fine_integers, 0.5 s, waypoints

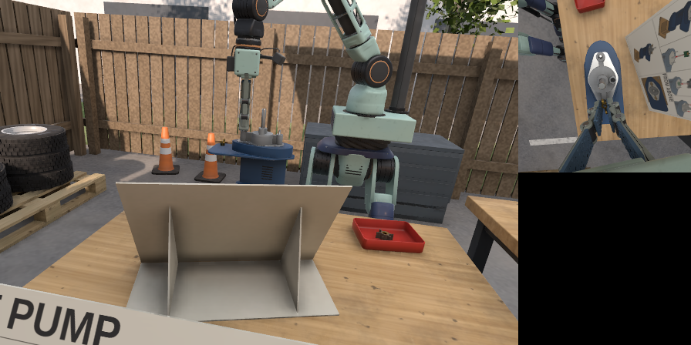R 418 -358 314, 0 0 -100, 98 19 0, 12. Base. Camera 1276 -177 479, -93 -14 -33, -17 98 7
41753,-35830,31427,19989,24197,47,1163,0,0,0

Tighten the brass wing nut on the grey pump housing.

41748,-35874,31263,30140,8788,62,0,13,-8,0
